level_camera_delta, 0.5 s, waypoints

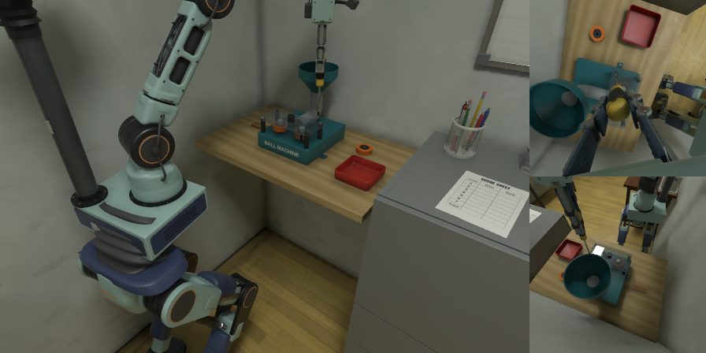R 160 309 1045, 1 100 -1, -17 -1 -99, 32. Base. Camera 1425, -1 57 82, 100 2 0

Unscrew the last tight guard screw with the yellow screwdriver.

R456487519500624499491 B500500500
